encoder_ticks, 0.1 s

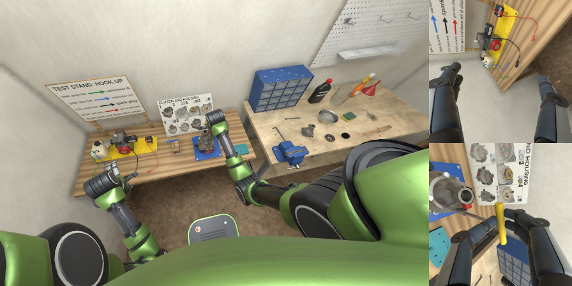R joints -14 16 97 -4 -99 11, 674 -107 1143, 81 1 -59, 59 2 81, 7, tips 0 -12 144, 12 12 146, -12 12 147. L joints 26 -15 134 0 -109 0, 425 385 1148, 69 33 -65, -58 -28 -76, 126, tips 0 75 145, 12 -74 147, -12 -74 147. Torso joints 842. Base. Head -12 58. Camera 99 -14 1834, 52 -11 -85, -21 -98 0
1891,2225,3156,2007,918,2177,7,0,-12,144,12,12,146,-12,12,147,2338,1876,3576,2048,804,2049,126,0,75,145,12,-74,147,-12,-74,147,842,0,0,2048,1912,2709

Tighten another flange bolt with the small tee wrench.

1813,2299,3050,1926,904,2569,0,0,14,130,12,-8,137,-12,-10,136,2338,1876,3575,2048,804,2049,126,0,75,145,12,-74,147,-12,-74,147,842,0,0,2048,1912,2709
